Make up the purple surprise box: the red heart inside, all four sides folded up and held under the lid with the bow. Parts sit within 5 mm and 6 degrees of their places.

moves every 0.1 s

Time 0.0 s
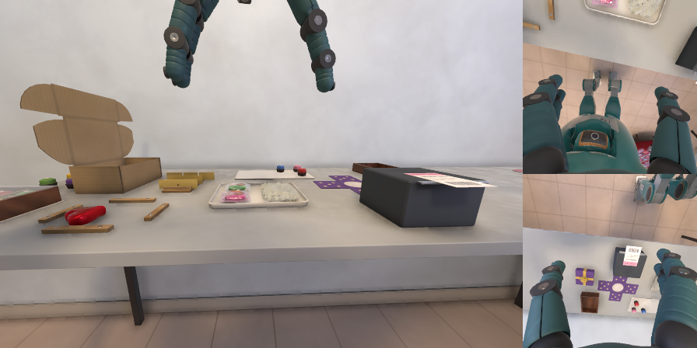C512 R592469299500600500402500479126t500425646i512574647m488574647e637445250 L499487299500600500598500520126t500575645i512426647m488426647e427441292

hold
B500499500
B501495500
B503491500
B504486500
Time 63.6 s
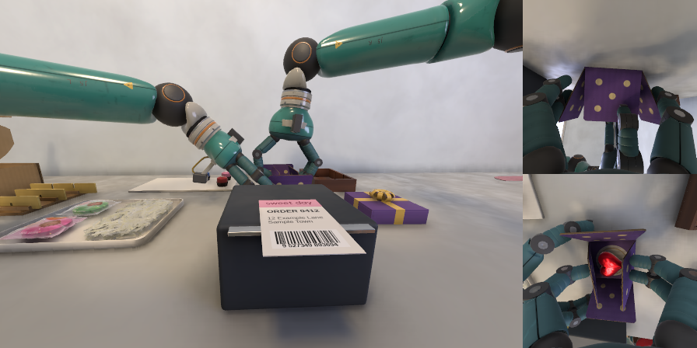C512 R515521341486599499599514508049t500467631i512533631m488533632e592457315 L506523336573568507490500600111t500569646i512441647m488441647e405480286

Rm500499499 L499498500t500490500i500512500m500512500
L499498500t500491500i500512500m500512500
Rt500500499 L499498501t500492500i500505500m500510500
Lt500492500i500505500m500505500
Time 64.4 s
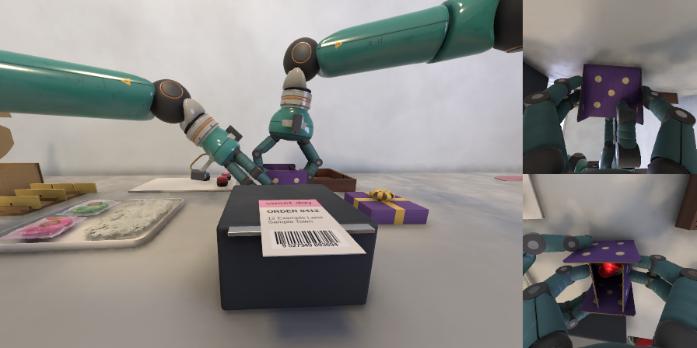C512 R515521341486599499599514508048t500466630i512533631m488532631e592457315 L505522336573568507490500600079t500551646i512455647m488455647e404479286

Lt500499500
Lt500494500i500507500m500507500
Lt500493500
Lt500493500m500507500
hold
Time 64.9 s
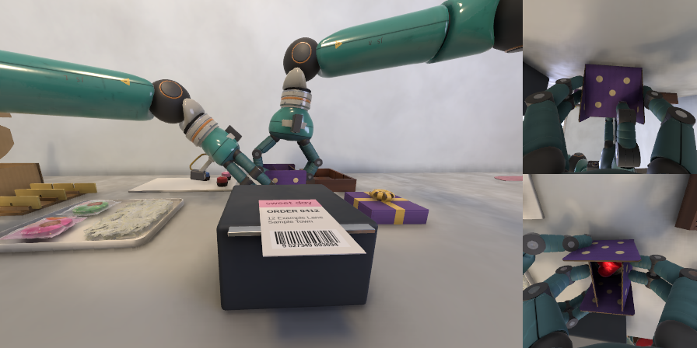C512 R515521341486599499599514508049t500466630i512533631m488532631e592457315 L505522336573568507490500600077t500551646i512457647m488457647e404479286

Rt500500501
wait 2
Rt500496508i500508512m500509512
Rt500484516i500513515m500513515
Rt500477514i500519513m500520513
Rt500474507i500524506m500524506
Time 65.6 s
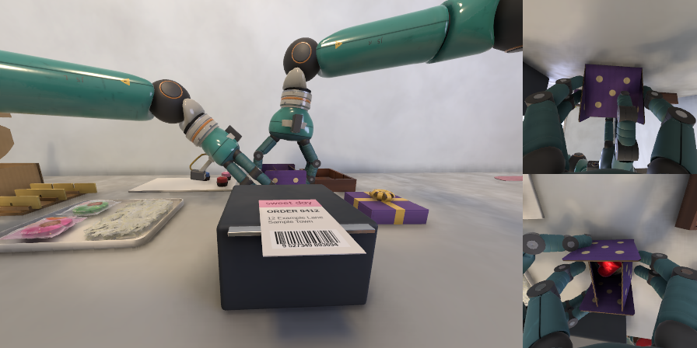C512 R515521341486599499599514508076t500452645i512546645m488546645e592457315 L505522336573568507490500600077t500551646i512457647m488457647e404479286

Ri500518502
hold
hold
hold
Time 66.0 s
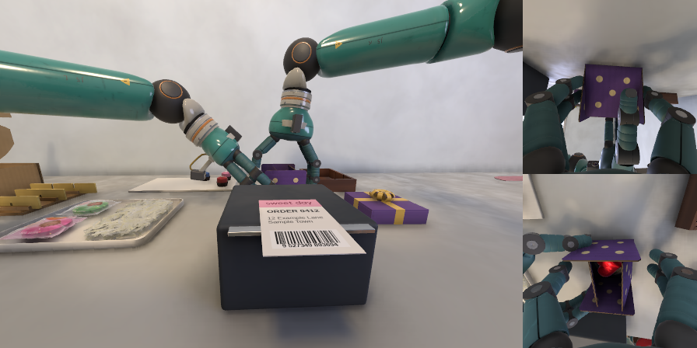C512 R515521341486599499599514508111t500435646i512564647m488564647e592457315 L505522336573568507490500600077t500551646i512457647m488457647e404479286

hold
hold
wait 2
R500499500
R501496500
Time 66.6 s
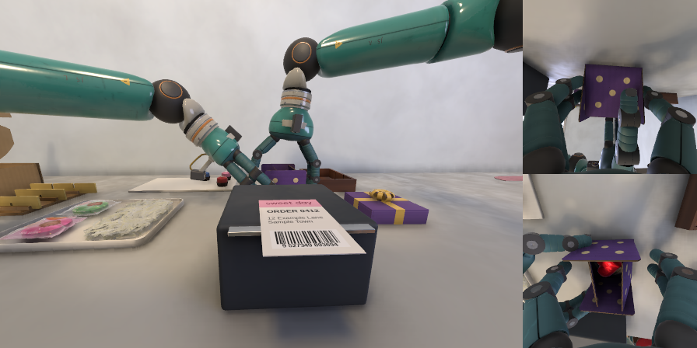C512 R515521341486599499599514508111t500435646i512564647m488564647e592457315 L505522336573568507490500600077t500551646i512457647m488457647e404479286

R504488500
R508479501
R514471501
R520465500499502500500
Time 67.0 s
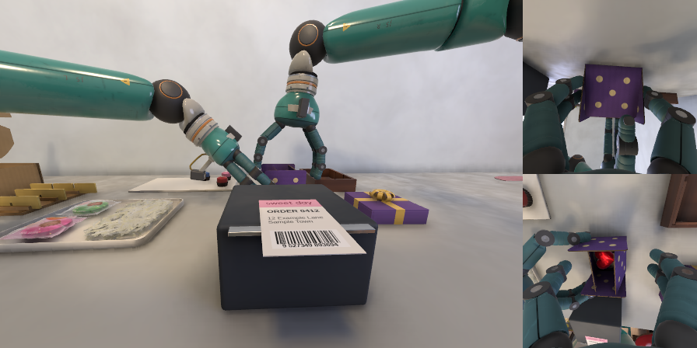C512 R518513342486599500599514508111t500435646i512564647m488564647e595453313 L505522336573568507490500600077t500551646i512457647m488457647e404479286

R525466497498509499500e519481486
R528472493498519498500
R530480489497529497500 L500501500
R532488486495538496500
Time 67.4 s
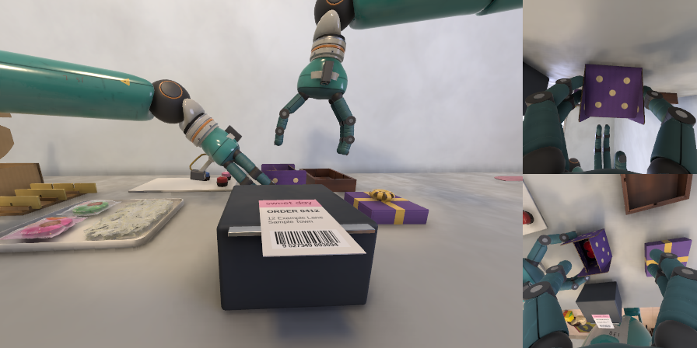C512 R530500339488599500597512481111t500435646i512564647m488564647e604446306 L505522336573568507490500600077t500551646i512457647m488457647e404479286

R534495485495544496500 L500502500
R535500484496546496500
R535503483497546496500 L500502500
R534506484497545496500e522495476
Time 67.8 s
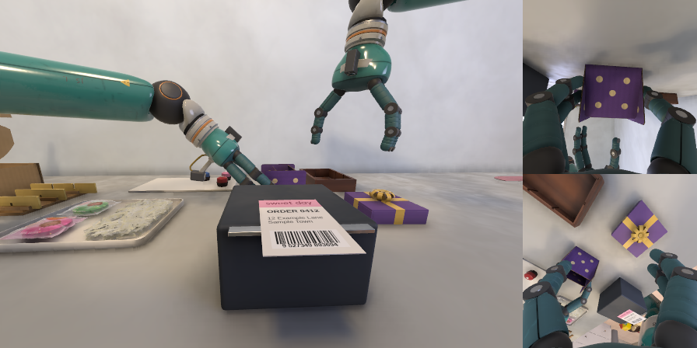C512 R542499333494600501563505422111t500435646i512564647m488564647e611444297 L501522337573568507491500600077t500551646i512457647m488457647e400478288

R532509486498543496500
R529513487499541496500
R522515490499532497500
R514513493499519498500
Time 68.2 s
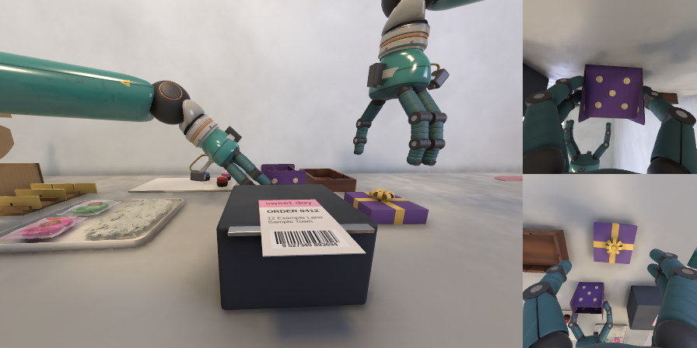C512 R554504327499600501510501400111t500435646i512564647m488564647e619443288 L501522337573568507491500600077t500551646i512457647m488457647e400478288

R508508496499509499500
R503504499
hold
hold
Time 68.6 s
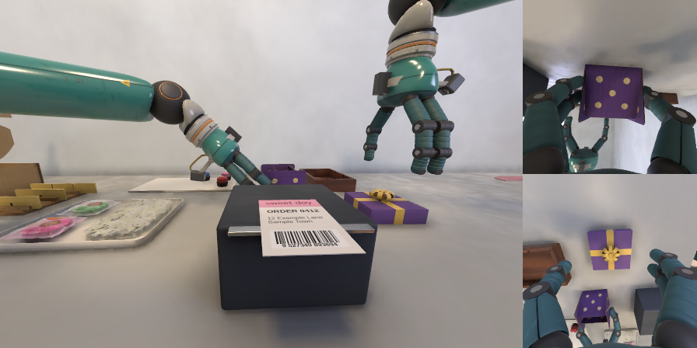C512 R556506326500600500502500400111t500435646i512564647m488564647e620444286 L501522337573568507491500600077t500551646i512457647m488457647e400478288

hold
R500505500
R499512500
R499520499
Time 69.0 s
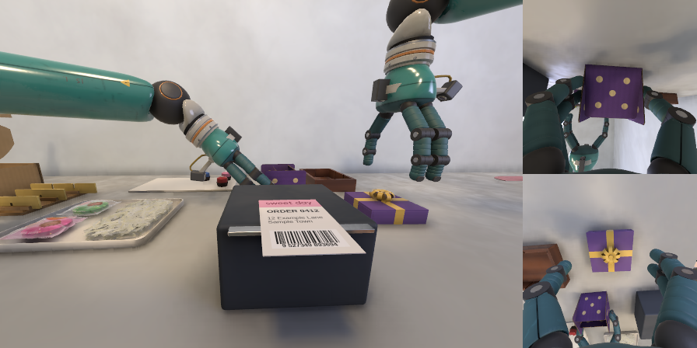C512 R556510326500600500502500400111t500435646i512564647m488564647e620444287 L501522337573568507491500600077t500551646i512457647m488457647e400478288

R499526499
R499528499
R499527500
R500523501
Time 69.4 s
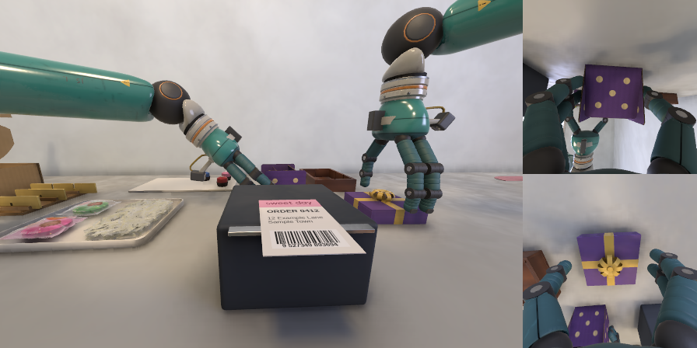C512 R556521325500600500502500400111t500435646i512564647m488564647e619447289 L501522337573568507491500600077t500551646i512457647m488457647e400478288

R500518501
R500511500
R500506500
hold
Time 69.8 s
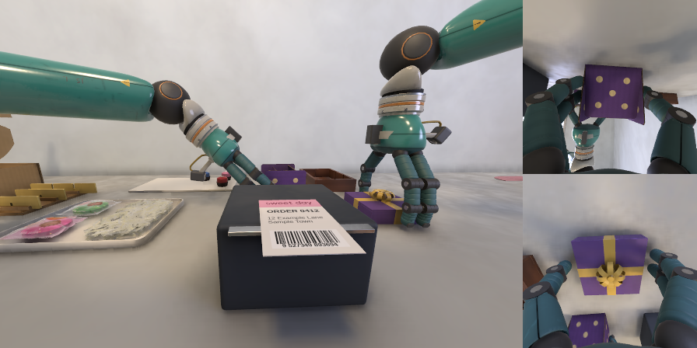C512 R556526325500600500502500400111t500435646i512564647m488564647e619449290 L501522337573568507491500600077t500551646i512457647m488457647e400478288

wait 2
Rt500509500i500493500m500492500
Rt500513500i500489500m500488500
Ri500489500m500488500
Rt500507500i500489500m500488500
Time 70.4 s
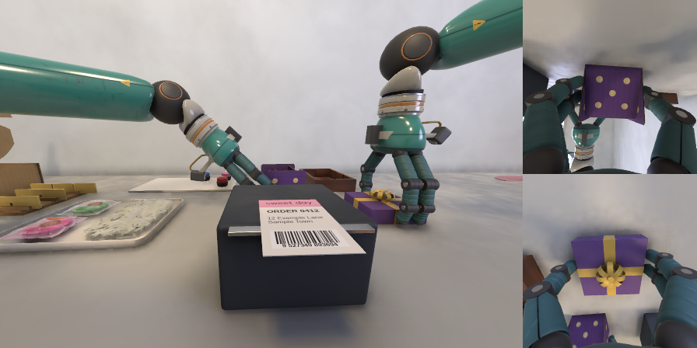C512 R556526325500600500502500400091t500446646i512555647m488554647e619449290 L501522337573568507491500600077t500551646i512457647m488457647e400478288

Rt500504500i500490500m500495500
Rt500493500i500501500m500501500
Rt500497501i500501500m500499500
Rt500501501i500499500m500496500
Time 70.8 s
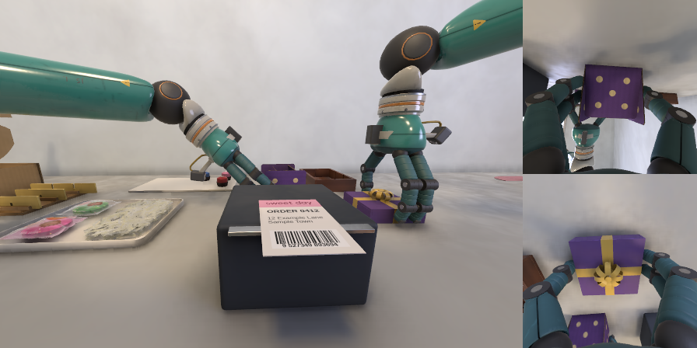C512 R556526325500600500502500400091t500443646i512551647m488551647e619449290 L501522337573568507491500600077t500551646i512457647m488457647e400478288

Rt500506500i500493500m500492500
Rt500506500
Rt500506500i500494500m500493500
Rt500507500
hold
R500499500
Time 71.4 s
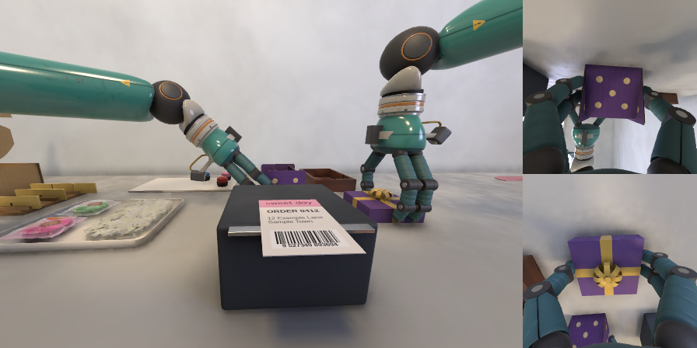C512 R556526325500600500502500400085t500445646i512548647m488548647e619449290 L501522337573568507491500600077t500551646i512457647m488457647e400478288

R500496500i500495500
R498489500e499493499
R496481501
R492472503
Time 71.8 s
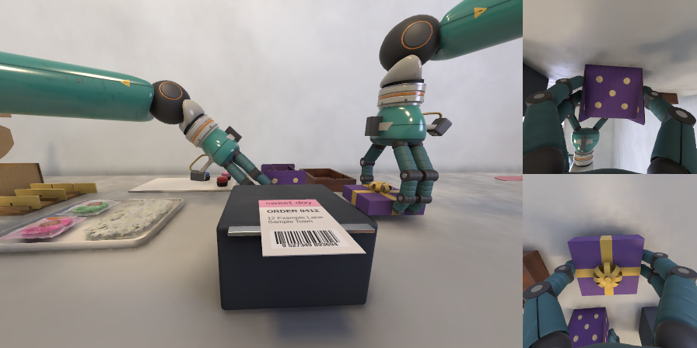C512 R555521325500600500502500400085t500445646i512548647m488548647e619447289 L501522337573568507491500600077t500551646i512457647m488457647e400478288

R487466504500499500500
R480463505
R475464507500499500500
R471468509500498500500
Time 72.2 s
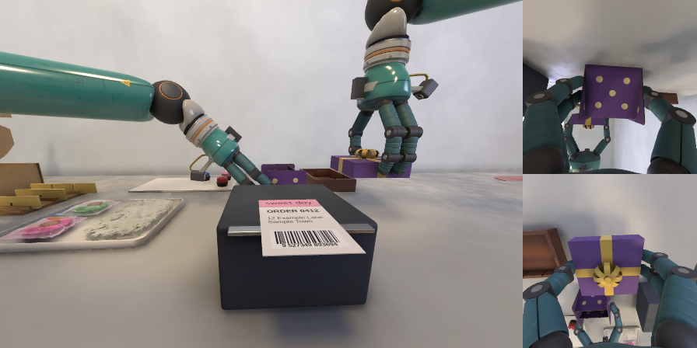C512 R547505328500600500503500400085t500445646i512548647m488548647e614444294 L501522337573568507491500600077t500551646i512457647m488457647e400478288

R466472510500497500500
R462478511500497500500e468491525
R460484512500498500500e465491524
R460492512500498500500
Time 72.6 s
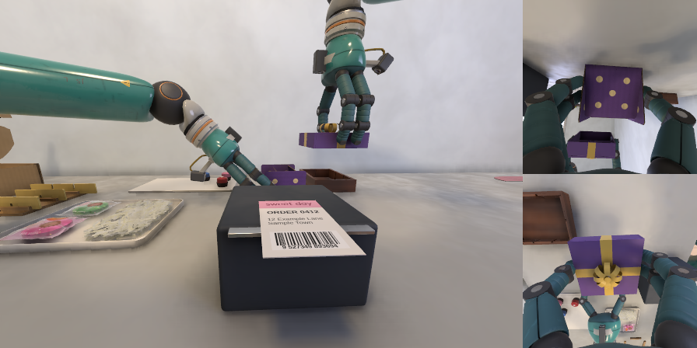C512 R535496332500600500508500400085t500445646i512548647m488548647e604441305 L505523336573568507490500600077t500551646i512457647m488457647e404479286

R461502512500497500500
R465510511
R471516509500498500500
R480517506
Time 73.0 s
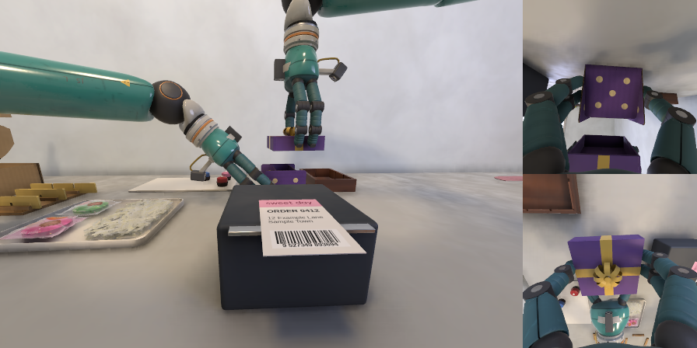C512 R519500336500600500511500401085t500445646i512548647m488548647e590443313 L505522336573568507490500600077t500551646i512457647m488457647e404479286

R488514504
R494508502
hold
R500501500
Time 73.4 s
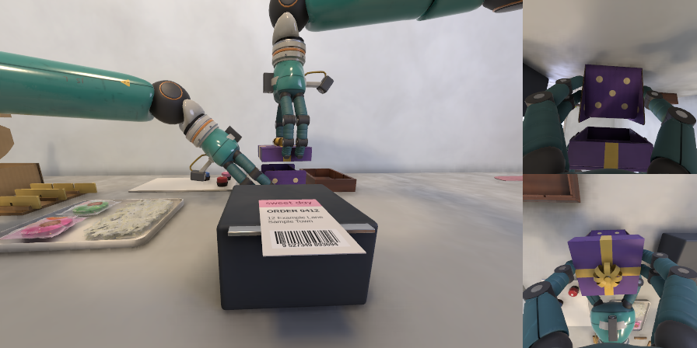C512 R516503337500600500512500401085t500445646i512548647m488548647e587445315 L505522336573568507490500600077t500551646i512457647m488457647e404479286

hold
hold
R500503500
R500505500
R500508500500501500500
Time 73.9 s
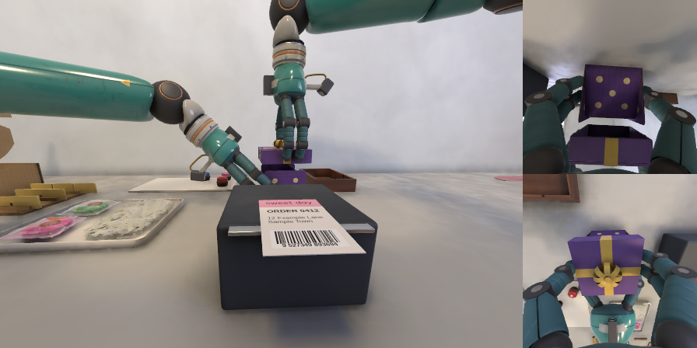C512 R512504339500600500511500401085t500445646i512548647m488548647e583444315 L501522337573568507491500600077t500551646i512457647m488457647e400478288

R500510500
R500511500
R500511500
R500508500
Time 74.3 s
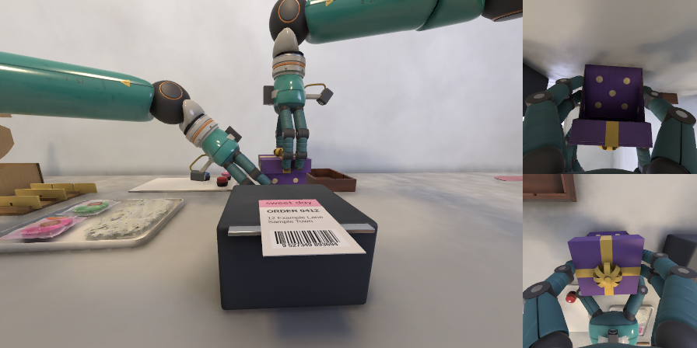C512 R512509338500600500510500401085t500445646i512548647m488548647e583447316 L501522337573568507491500600077t500551646i512457647m488457647e400478288

R500505500
hold
hold
hold
Lt500497500i500503500m500503500
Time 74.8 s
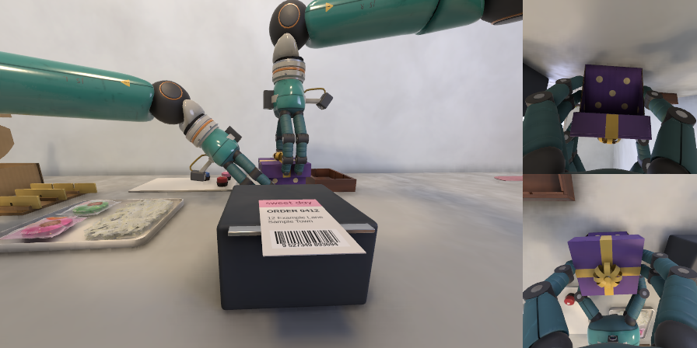C512 R512510338500600500510500401085t500445646i512548647m488548647e583447316 L501522337573568507491500600077t500551646i512457647m488457647e400478288

Lt500499500i500500501m500500501
Lt500501500i500498500m500498500
Lt500503500i500497500m500497500
Lt500504500i500496500m500496500
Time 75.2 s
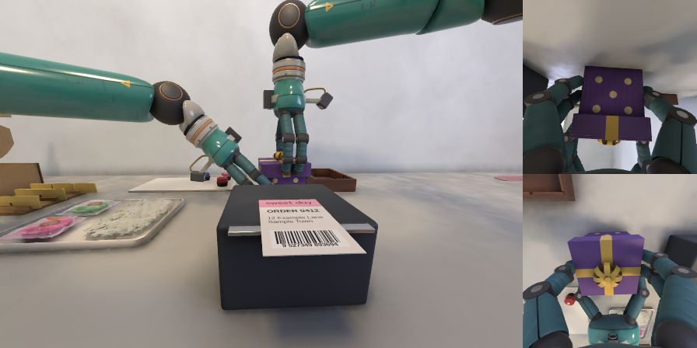C512 R516511337500600500511500401085t500445646i512548647m488548647e587448315 L505523336573568507490500600082t500554646i512455647m488455647e404479286

Lt500507500i500490500m500490500
Lt500513500i500482500m500483500
Lt500516499i500480499m500480499
Lt500510500
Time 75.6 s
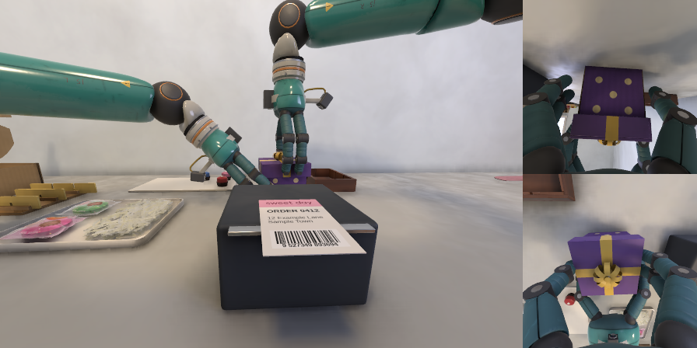C512 R516511337500600500511500401085t500445646i512548647m488548647e587448315 L505523336573568507490500600115t500568645i512436647m488436647e404479286

Lt500505500
hold
hold
Lt500499500i500499500
